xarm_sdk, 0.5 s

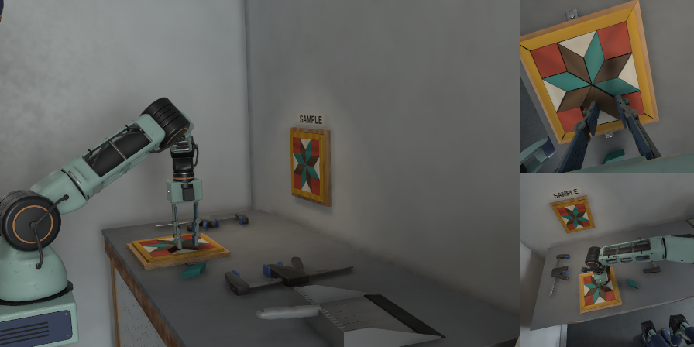R 469 408 47, 0 0 -100, 100 -1 0, 37. Base. Camera 17 -1130 472, 41 90 -14, 91 -42 -3
arm.set_servo_cartesian([469.3, 407.7, 47.3, 180.0, -0.2, 89.7])
arm.set_gripper_position(228)
base.move(0.0, 0.0, 0.0)

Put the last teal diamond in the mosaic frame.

arm.set_servo_cartesian([469.0, 408.3, 47.3, 180.0, -0.2, 89.7])
arm.set_gripper_position(322)
base.move(0.0, -0.1, 0.0)
